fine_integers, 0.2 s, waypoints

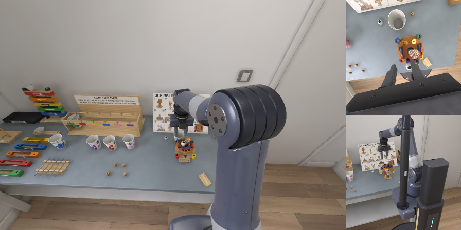R 494 137 1006, 0 0 -100, 13 -99 0, 38. Base. Camera 25 158 1528, 76 3 -65, 5 -100 0
49375,13650,100589,31301,2109,66,3771,0,0,0

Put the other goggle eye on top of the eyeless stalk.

55982,17844,95259,30586,6895,-4,3771,58,-28,8
